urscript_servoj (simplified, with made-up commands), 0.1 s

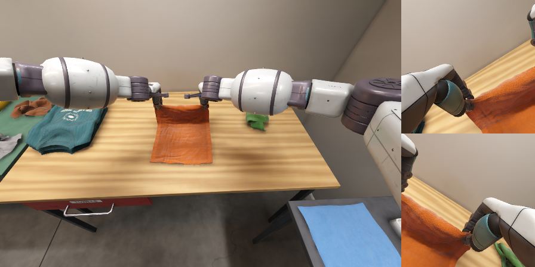R joints 95 30 -97 92 31 -60 80, 841 -17 953, 20 1 -98, 98 4 20, 0, tips 20 43 153, 30 63 155, 7 63 154. L joints 111 43 -121 96 34 -46 91, 840 217 952, 20 0 -98, -98 -6 -20, 0, tips 21 -44 154, 30 -64 155, 6 -64 154. Torso joints 525. Base. Head 0 49. Camera 159 0 1497, 66 0 -75, 0 -100 0
right: servoj([1.6540, 0.5155, -1.6922, 1.5975, 0.5344, -1.0534, 1.3964])
right: rq_move(255)
right: set_thumb([0.020, 0.043, 0.153])
right: set_index([0.030, 0.063, 0.155])
right: set_middle([0.007, 0.063, 0.154])
left: servoj([1.9379, 0.7498, -2.1044, 1.6681, 0.5909, -0.8038, 1.5808])
left: rq_move(255)
left: set_thumb([0.021, -0.044, 0.154])
left: set_index([0.030, -0.064, 0.155])
left: set_middle([0.006, -0.064, 0.154])
set_torso([0.525])
set_base([0.000, 0.000, 0.0000])
set_head([0.0000, 0.8506])

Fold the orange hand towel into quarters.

right: servoj([1.6461, 0.5447, -1.6938, 1.6802, 0.4928, -1.0969, 1.4363])
right: set_thumb([0.026, 0.084, 0.135])
right: set_index([0.028, 0.037, 0.142])
right: set_middle([0.007, 0.051, 0.148])
left: servoj([1.9372, 0.7901, -2.1003, 1.7515, 0.5284, -0.8489, 1.6255])
left: set_thumb([0.026, -0.085, 0.135])
left: set_index([0.028, -0.035, 0.141])
left: set_middle([0.007, -0.052, 0.148])
set_base([0.000, 0.000, 0.0001])
